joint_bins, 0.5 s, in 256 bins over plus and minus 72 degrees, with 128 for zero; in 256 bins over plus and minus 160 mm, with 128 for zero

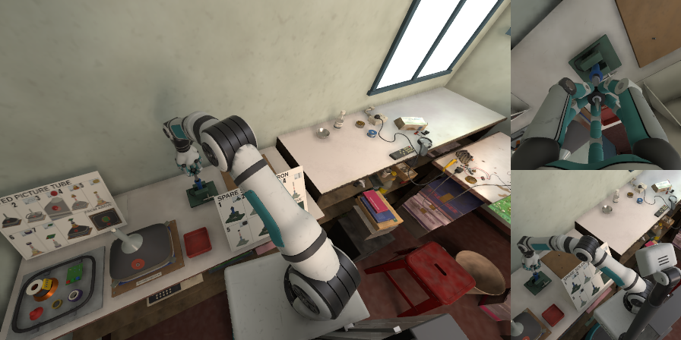R joints -26 53 68 -1 59 -165, 664 296 219, 0 -2 -100, -98 -21 0, 22, tips 0 -18 146, 18 -6 146, 12 16 146, -11 16 146, -18 -6 146. Torso joints 761. Base. Camera 17 168 942, 61 -17 -77, -27 -96 0

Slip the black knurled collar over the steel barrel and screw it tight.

128 133 128 128 123 128 12 128 128 128 128 128 128 128 128 128 128 128 128 128 128 128 128 128 128 128
